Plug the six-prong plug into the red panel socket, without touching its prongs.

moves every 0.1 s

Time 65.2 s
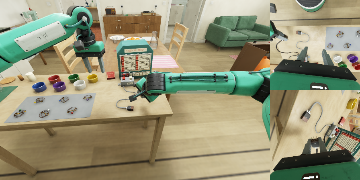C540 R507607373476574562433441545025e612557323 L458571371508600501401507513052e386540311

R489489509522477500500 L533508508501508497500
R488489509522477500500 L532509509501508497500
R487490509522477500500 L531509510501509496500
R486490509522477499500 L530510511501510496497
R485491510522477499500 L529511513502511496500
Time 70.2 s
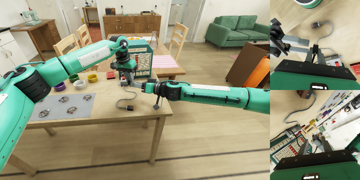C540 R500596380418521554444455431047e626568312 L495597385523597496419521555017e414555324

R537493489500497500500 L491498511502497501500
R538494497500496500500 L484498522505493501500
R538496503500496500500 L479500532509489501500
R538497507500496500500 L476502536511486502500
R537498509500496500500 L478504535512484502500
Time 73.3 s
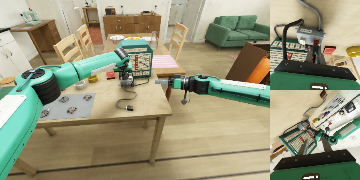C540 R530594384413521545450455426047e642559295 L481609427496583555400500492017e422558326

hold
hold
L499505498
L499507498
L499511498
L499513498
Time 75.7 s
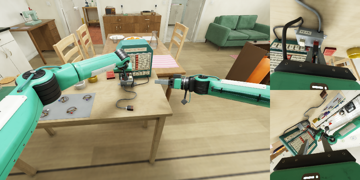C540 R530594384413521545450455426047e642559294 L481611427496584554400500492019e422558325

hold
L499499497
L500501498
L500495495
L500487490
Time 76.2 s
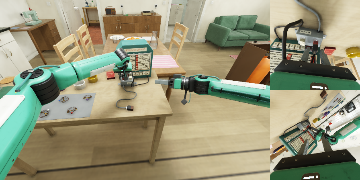C540 R530594384413521545450455426047e642559295 L481609426496584555400500492037e421558325

L500478482
L499472475
L497470471
L496471469
L495474467
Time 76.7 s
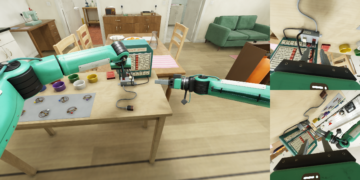C540 R530594384413521545450455426047e642559295 L480596413496583555400500492037e411549323

L494476467
L494481471
L495486478
L497493487
hold
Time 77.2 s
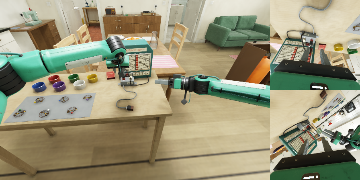C540 R530594384413521545450455426047e642559295 L478588402496583555400500492037e402544320

hold
hold
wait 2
L499500499
L499501500
L499501500
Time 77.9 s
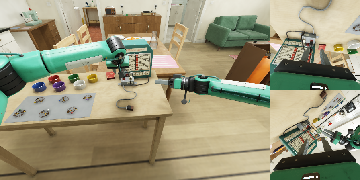C540 R530594384413521545450455426047e642559295 L478589402496584555400500492037e402544320

hold
hold
hold
hold
hold
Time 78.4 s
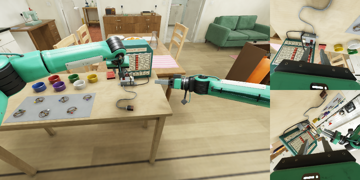C540 R530594384413521545450455426047e642559295 L478589402496583555400500492037e403544320

hold
hold
hold
hold
hold
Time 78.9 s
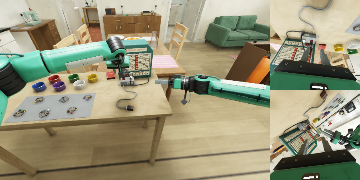C540 R530594384413521545450455426047e642559295 L478589402496583555400500492037e403544320

done
